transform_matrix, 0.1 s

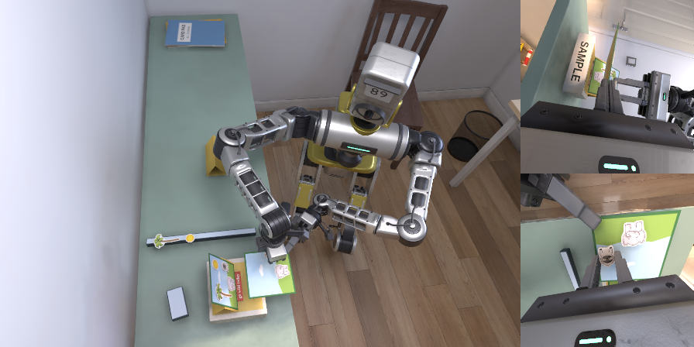R 497 -218 130, 0 0 -100, 88 48 0, 25. L 458 -167 100, 90 -43 0, 0 0 100, 0. Base. Camera 892 -221 1142, -55 -7 -83, -21 98 6
right matrix: -0.476 0.880 0.002 0.497 0.880 0.476 0.005 -0.218 0.003 0.004 -1.000 0.130; gripper: 0.025
left matrix: 0.430 -0.001 0.903 0.458 0.903 -0.003 -0.430 -0.167 0.003 1.000 0.000 0.100; gripper: 0.000
base: 0.000 0.000 0.000

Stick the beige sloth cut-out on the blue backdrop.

right matrix: -0.437 0.899 0.009 0.497 0.899 0.437 0.009 -0.218 0.004 0.012 -1.000 0.114; gripper: 0.020
left matrix: 0.430 -0.001 0.903 0.459 0.903 -0.003 -0.430 -0.167 0.003 1.000 0.000 0.099
